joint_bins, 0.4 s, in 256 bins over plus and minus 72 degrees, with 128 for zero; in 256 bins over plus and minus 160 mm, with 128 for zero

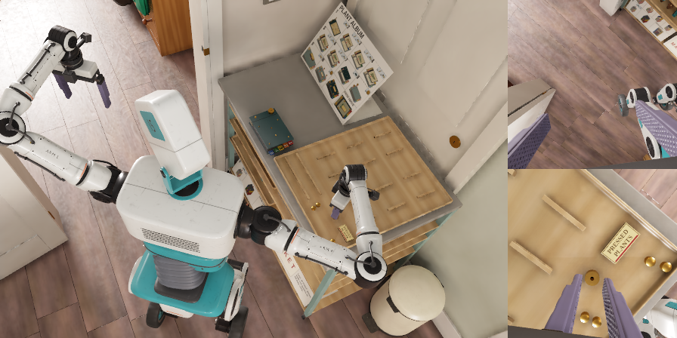R joints 89 103 -87 123 -89 92 130, 287 -466 49, 0 0 -100, -94 35 0, 31. L joints 10 134 5 98 136 -98 9, 324 432 313, 0 0 -100, 0 -100 0, 128. Torso joints 313. Base. Camera -485 -298 1476, 51 10 -85, 26 -97 4

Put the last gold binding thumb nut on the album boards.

124 128 123 128 124 119 128 62 128 128 128 128 128 128 128 255 128 128 128 128
